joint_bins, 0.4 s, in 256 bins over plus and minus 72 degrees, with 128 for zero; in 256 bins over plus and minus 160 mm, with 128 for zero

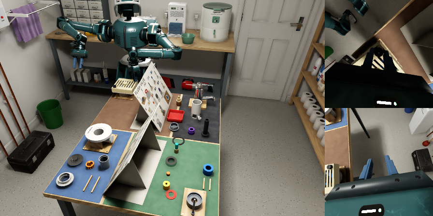R joints 126 62 -123 127 -115 61 69, 488 -241 205, 65 4 -76, 7 -100 0, 35. L joints 81 44 -81 115 -93 95 -160, 395 152 108, -3 -1 -100, 78 62 -3, 27. Torso joints 372. Base. Camera 1856 712 957, -79 -19 -58, -23 97 0

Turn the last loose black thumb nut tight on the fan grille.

127 128 128 128 127 128 128 82 129 128 126 128 128 126 132 87 130 128 128 128
